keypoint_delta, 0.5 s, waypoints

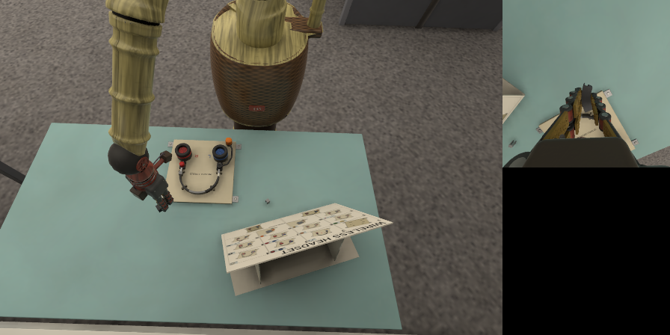R -264 780 286, -1 100 -1, -87 0 49, 19. Base. Camera 887, 2 88 47, 100 -2 0

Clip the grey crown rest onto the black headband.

R555502544476501500531501502 B500500500
